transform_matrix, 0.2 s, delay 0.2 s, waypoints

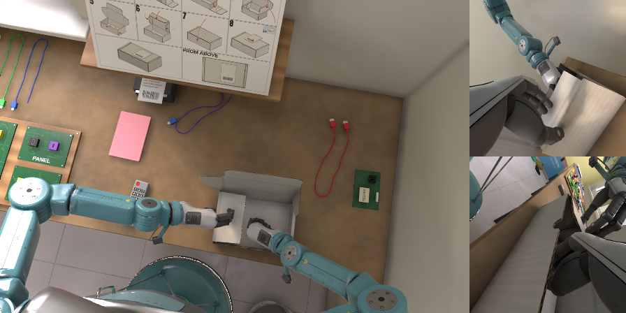R 377 -274 16, 37 -7 -93, 19 98 0, 0, tips 11 39 122, 22 45 121, 4 49 125. L 391 -147 90, 35 -41 -84, 13 91 -40, 39, tips 15 -21 124, 21 -75 125, 5 -73 125. Base. Camera 292 -204 1286, 22 3 -98, 14 -99 0
right matrix: -0.909 0.188 0.373 0.377 0.174 0.982 -0.071 -0.274 -0.380 0.000 -0.925 0.016; gripper: 0.000; thumb: 0.011 0.039 0.122; index: 0.022 0.045 0.121; middle: 0.004 0.049 0.125
left matrix: -0.928 0.125 0.352 0.391 -0.034 0.909 -0.415 -0.147 -0.372 -0.397 -0.839 0.090; gripper: 0.039; thumb: 0.015 -0.021 0.124; index: 0.021 -0.075 0.125; middle: 0.005 -0.073 0.125
base: 0.000 0.000 0.000

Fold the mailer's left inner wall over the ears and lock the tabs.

right matrix: -0.910 0.191 0.367 0.376 0.175 0.982 -0.076 -0.279 -0.375 -0.005 -0.927 0.006; thumb: 0.012 0.041 0.121; index: 0.023 0.055 0.126
left matrix: -0.867 0.121 0.484 0.396 -0.033 0.954 -0.297 -0.147 -0.498 -0.273 -0.823 0.065; gripper: 0.030; thumb: 0.015 -0.022 0.124; index: 0.021 -0.071 0.125; middle: 0.005 -0.065 0.125
base: 0.000 0.001 0.000
